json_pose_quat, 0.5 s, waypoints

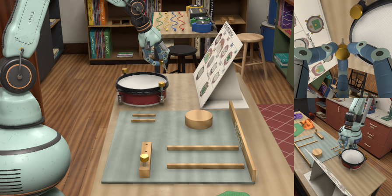R 276 -480 1037, 21 -38 -90, 58 79 -20, 19, tips 0 -18 146, 15 8 146, -16 9 146. Base. Camera -1341 -509 1538, 92 5 -38, 4 -100 -3
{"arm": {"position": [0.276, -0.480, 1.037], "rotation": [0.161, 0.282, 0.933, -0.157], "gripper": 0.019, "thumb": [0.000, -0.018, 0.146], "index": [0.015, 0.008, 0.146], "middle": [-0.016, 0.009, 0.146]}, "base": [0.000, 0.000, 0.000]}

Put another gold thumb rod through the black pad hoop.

{"arm": {"position": [0.387, -0.489, 1.018], "rotation": [0.044, 0.039, 0.997, -0.050], "gripper": 0.005, "thumb": [0.000, -0.004, 0.139], "index": [-0.004, -0.002, 0.135], "middle": [0.001, -0.001, 0.136]}}
